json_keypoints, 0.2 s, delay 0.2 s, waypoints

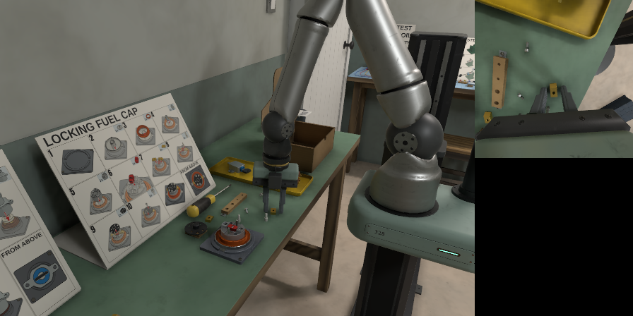R 135 -288 816, 0 0 -100, -37 93 0, 28. Base. Camera 915 37 1327, -80 -45 -40, -49 87 1
{"arm": {"points": [134.8, -287.9, 935.8, 143.9, -310.0, 815.8, 126.1, -265.6, 815.8]}, "base": [0.0, 0.0, 0.000]}

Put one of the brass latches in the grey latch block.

{"arm": {"points": [135.0, -288.0, 935.9, 138.8, -297.1, 815.9, 131.4, -278.6, 815.9]}, "base": [-0.3, 0.0, 0.000]}
